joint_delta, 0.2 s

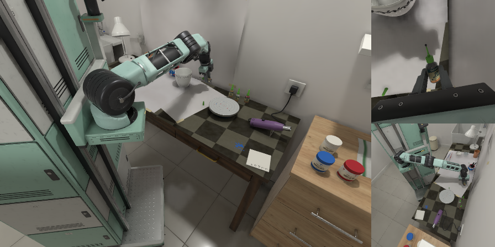R joints -41 81 39 43 126 -55 114, 682 466 88, 23 12 -97, 60 76 24, 27. Torso joints 718. Camera 402 -641 707, 9 73 -67, 99 -11 1

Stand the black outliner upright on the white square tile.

R476484419501590524475499
